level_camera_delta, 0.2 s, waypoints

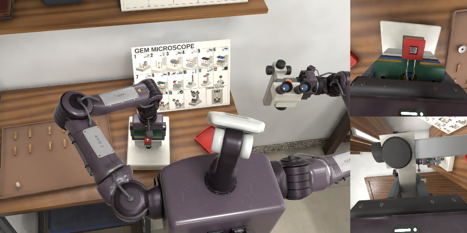R 416 1059 928, -100 0 -2, 0 100 0, 30. L -48 1286 843, 0 100 0, -100 0 -3, 104. Base. Camera 1404, 4 81 59, 100 -4 0

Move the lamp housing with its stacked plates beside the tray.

R500497499500500500470 L499468499500500500490 B500500500
